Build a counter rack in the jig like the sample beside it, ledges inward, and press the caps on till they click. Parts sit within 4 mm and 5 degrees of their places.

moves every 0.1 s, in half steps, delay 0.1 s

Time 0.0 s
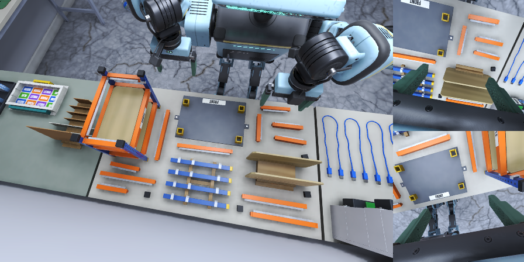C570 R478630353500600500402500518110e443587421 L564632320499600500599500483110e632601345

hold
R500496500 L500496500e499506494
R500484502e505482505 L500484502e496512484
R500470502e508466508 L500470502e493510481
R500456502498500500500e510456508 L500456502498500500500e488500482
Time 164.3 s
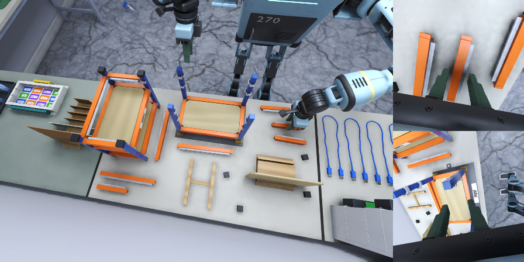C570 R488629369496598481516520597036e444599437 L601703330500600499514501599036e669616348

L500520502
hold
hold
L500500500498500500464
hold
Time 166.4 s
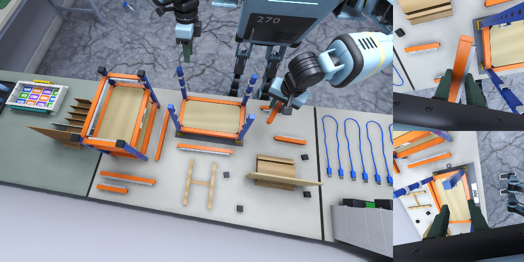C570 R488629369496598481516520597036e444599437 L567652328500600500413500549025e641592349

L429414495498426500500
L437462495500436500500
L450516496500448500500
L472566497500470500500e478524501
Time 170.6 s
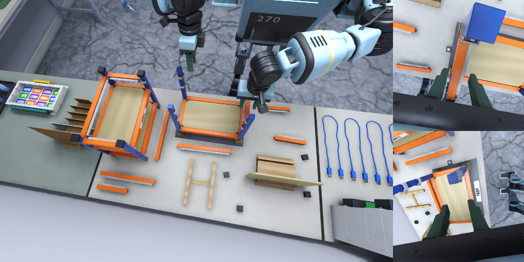C570 R491635360497598483516517597036e446598429 L544654332499600500401499517039e618594354

R546570404508500498500 L580444534500546500500
R546568404506498499500 L599490541500560500500e611476483
R546568404506498499500e559510407 L596536540500568500500
R545572400506498500500 L586576538501574498500
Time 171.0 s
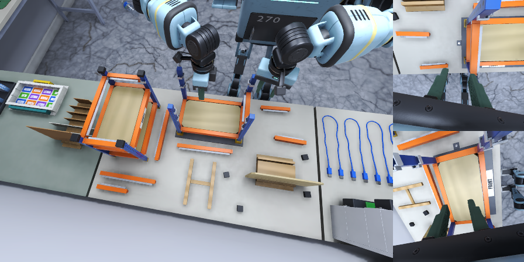C570 R501650340497599489515511598036e456599407 L559642338499600500411499545039e635585352

R544572396506498500500 L570604532502574500500
R545574398506498499500 L558614525502568500500
R546570402506500499500 L553612522500564500500
R541562409506500499500 L549608523500564500500
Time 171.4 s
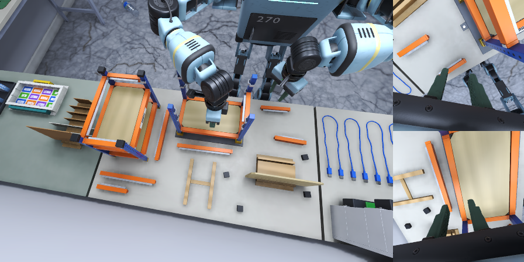C570 R510666318498600495514505599036e472605387 L575662345499600500447499585039e651595348

R537552423504498499500 L551612524500564500500e535556493
R527542442502498500500 L551612522500564500500e532552496
R513522468 L542592519500554500500
R503504489 L531566515500540500500
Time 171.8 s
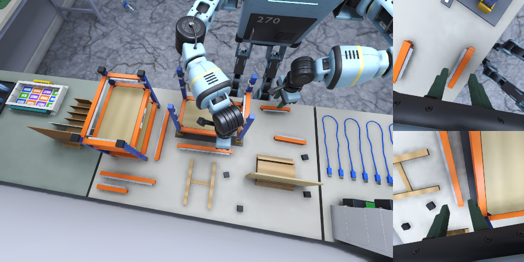C570 R518678302499600499513501599036e492614374 L586686350499600500492500600039e659607346

R500500498500500500500 L516536508500520500500
R500500500 L505512503500506500500
hold
hold
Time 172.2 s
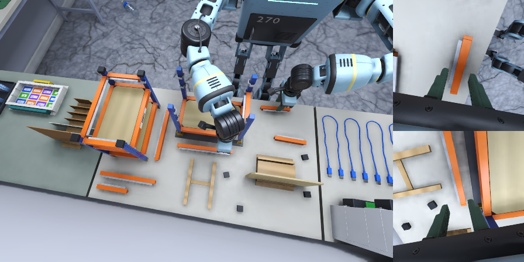C570 R519678300499600499513501599036e495615373 L590695352499600500511500599039e662612346

hold
hold
R498500500 L498498500
hold
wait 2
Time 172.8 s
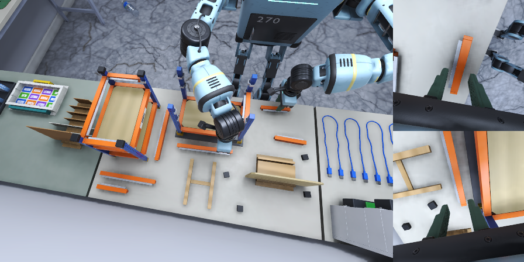C570 R518678300499600499513501599036e494615373 L590695352499600500511500599039e661612346

hold
Re504484499
Re506470500
Re508468500
Re510472500
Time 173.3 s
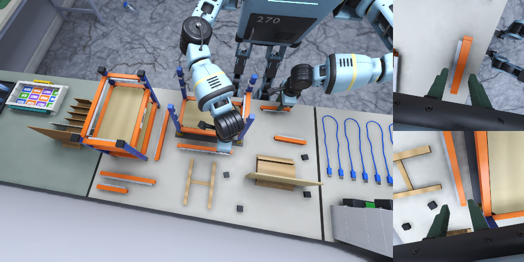C570 R518678300499600499513501599036e495611373 L590695352499600500511500599039e661612346

R500500500e512472499
Re514472499
Re515472501
Re516474498
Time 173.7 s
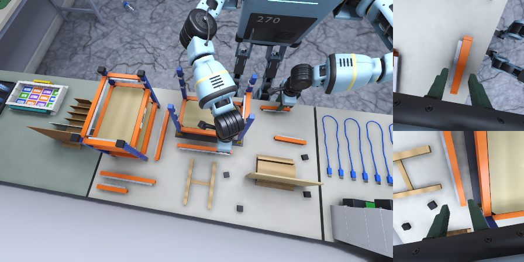C570 R518678301499600499513501599036e498605373 L590695352499600500511500599039e661612346

R502500500e516478500
Re511486501
hold
hold
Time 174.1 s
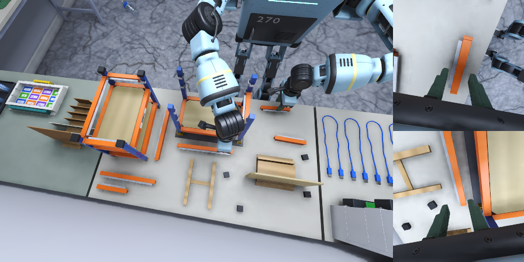C570 R519678301499600499513501599036e501601373 L590695352499600500511500599039e661612346

hold
hold
R500534500e497526497
R500570500e493556496
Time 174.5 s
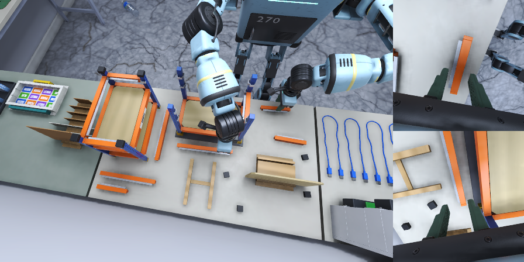C570 R519679300499600499513501599036e501601373 L590695352499600500511500599039e661612346

R498586500e495568495 L500500498
R500570498
R500544500
hold
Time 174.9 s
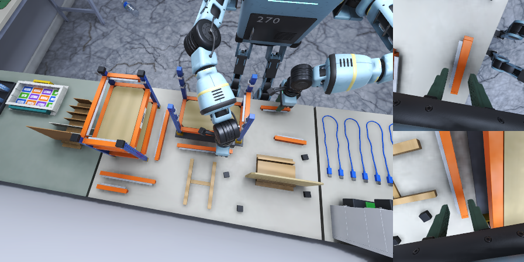C570 R518695301499600500513500599036e501613371 L589695352499600500511500599039e661612346

hold
hold
R468504504
R436510508
